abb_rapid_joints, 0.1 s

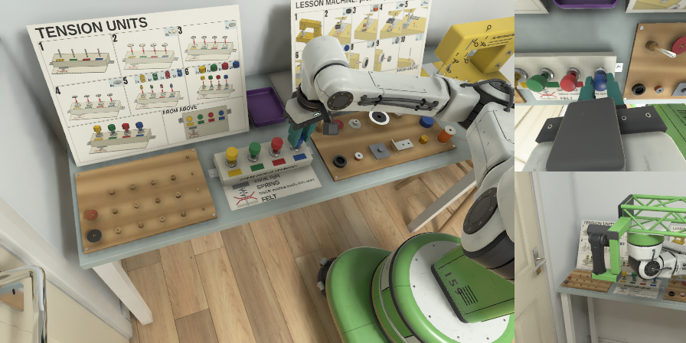R joints 139 73 -94 132 75 -99 69, 396 -403 65, 0 0 -100, -98 -22 0, 25. Torso joints 369. Base. Camera 722 42 704, -26 -49 -83, -95 30 12
MoveAbsJ [139.3,72.9,-93.9,132.0,74.8,-98.6,69.5], vmax, fine, tool0;
g_MoveTo 24.7;
Set_torso [368.7];
Set_base [0.0,0.0,0.0];

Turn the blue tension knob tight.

MoveAbsJ [139.4,72.8,-93.9,132.0,74.7,-98.6,93.7], vmax, fine, tool0;
g_MoveTo 18.7;
Set_base [-0.2,-0.1,0.0];
